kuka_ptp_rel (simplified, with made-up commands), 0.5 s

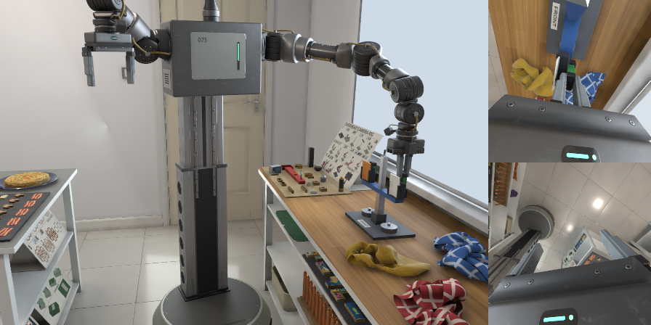R joints -28 138 27 110 -64 34 113, 460 -420 558, 0 0 -100, 48 -88 0, 110. L joints 84 40 -115 53 -63 13 94, 599 490 235, 2 0 -100, 23 97 0, 13. Torso joints 929. Base. Camera 1603 -534 629, -89 38 -26, 40 92 0

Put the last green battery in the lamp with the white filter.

L: PTP_REL {A1 -1.77, A2 -0.90, A3 -0.03, A4 -2.07, A5 1.32, A6 0.35, A7 -0.60}
L: GRIP(0.4)
